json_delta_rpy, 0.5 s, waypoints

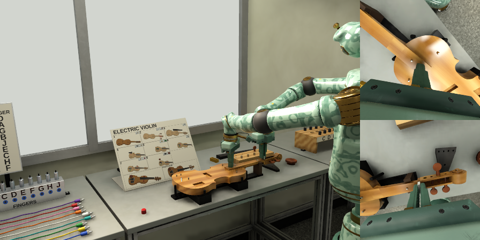R 496 -135 99, 0 0 -100, -43 -90 0, 5. L 582 42 92, 0 0 -100, -7 100 0, 0. Base. Camera -132 1429 684, 57 -79 -23, -82 -58 -3

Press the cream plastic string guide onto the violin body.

{"right": {"position": {"x": 0.7, "y": 0.3, "z": 0.7}, "rotation": {"roll": 0.0, "pitch": 0.3, "yaw": 0.1}, "grip": 0.00}, "left": {"position": {"x": -0.4, "y": -0.3, "z": -5.5}, "rotation": {"roll": -0.1, "pitch": 0.4, "yaw": -0.5}}, "base": {"forward": 0.0, "left": -0.1, "turn_left": 0.0}}
